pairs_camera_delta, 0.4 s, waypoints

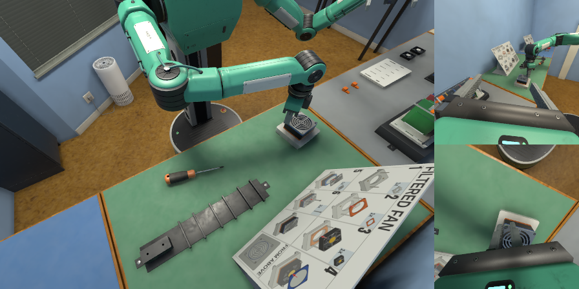R 256 -94 720, 4 56 83, 44 -76 49, 16. L 569 -462 657, -43 84 -33, -84 -24 48, 110. Base. Camera 630, -4 -56 -83

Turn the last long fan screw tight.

R: position x=+0 y=+0 z=+0 rotation rx=-0.9 ry=-14.4 rz=-21.1 grip=-16 | L: position x=+0 y=+0 z=+0 rotation rx=+0.0 ry=+0.1 rz=+0.0 | base forward=+0 left=+0 turn_left=+0.0
